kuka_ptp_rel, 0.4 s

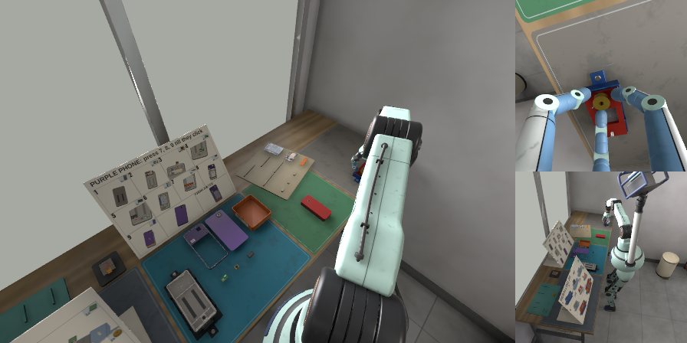R joints 70 72 47 5 60 -28, 217 -649 45, -1 0 -100, 71 -70 -1, 33, tips 0 -25 147, 21 13 146, -21 12 147. Torso joints 315. Base. Camera 27 155 768, 50 -47 -72, -69 -73 0

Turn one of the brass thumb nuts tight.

PTP_REL {A1 0.07, A2 -0.34, A3 0.74, A4 0.28, A5 -0.78, A6 -47.74}
GRIP(33.2)
